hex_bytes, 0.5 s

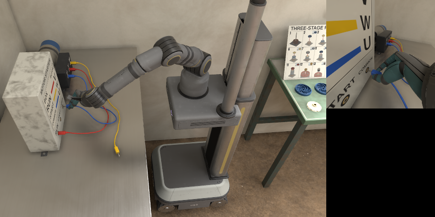R -360 888 846, -64 77 -8, -12 0 99, 4, tips 14 26 104, 14 46 105, 5 38 52. Base. Camera 943, 3 73 69, 100 -4 0

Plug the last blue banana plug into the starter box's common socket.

8697E685C800800800FFF8018577DA80C7B47D980080080E800800800
